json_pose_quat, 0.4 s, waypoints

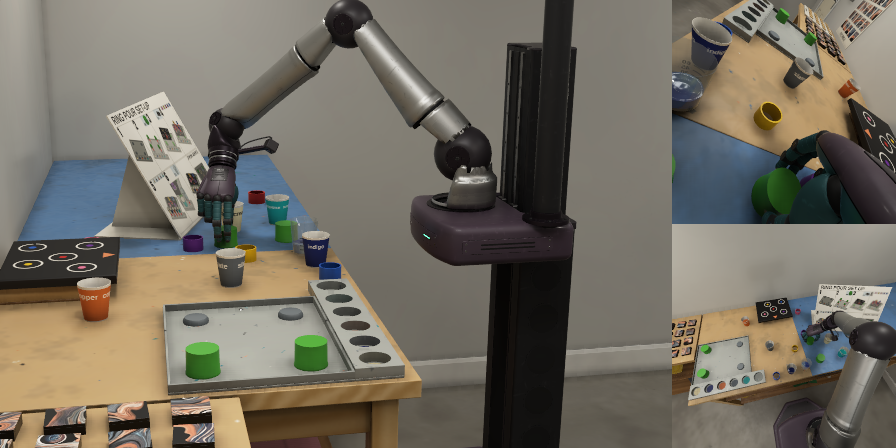R 532 -126 870, 0 0 -100, 26 97 0, 45, tips 15 16 125, 24 76 126, 6 76 125, -10 40 66, -21 39 59. Base. Camera 686 1822 1399, -19 -95 -25, -98 19 1
{"arm": {"position": [0.532, -0.126, 0.870], "rotation": [0.001, 0.131, 0.991, 0.001], "gripper": 0.045, "thumb": [0.015, 0.016, 0.125], "index": [0.024, 0.076, 0.126], "middle": [0.006, 0.076, 0.125], "ring": [-0.010, 0.040, 0.066], "little": [-0.021, 0.039, 0.059]}, "base": [0.000, 0.000, 0.000]}

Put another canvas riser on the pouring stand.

{"arm": {"position": [0.532, -0.126, 0.869], "gripper": 0.028, "thumb": [0.016, 0.030, 0.122], "index": [0.023, 0.070, 0.124], "middle": [0.006, 0.070, 0.124], "ring": [-0.010, 0.040, 0.063], "little": [-0.021, 0.039, 0.057]}}
